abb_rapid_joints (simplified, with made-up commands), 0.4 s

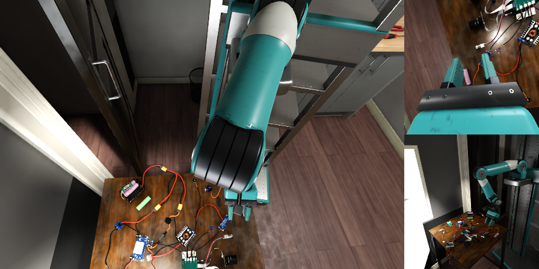R joints 13 88 127 -43 -66 128, 565 -74 794, 62 13 -77, 9 -99 -10, 40. Torso joints 823. Camera 710 -221 1462, -53 -1 -85, -14 99 7
MoveAbsJ [13.4,88.3,127.3,-42.8,-66.3,128.3], v10, fine, tool0;
g_MoveTo 40.0;
Set_torso [822.6];

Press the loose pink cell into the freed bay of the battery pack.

MoveAbsJ [7.4,93.4,124.8,-44.7,-65.9,126.6], v150, fine, tool0;
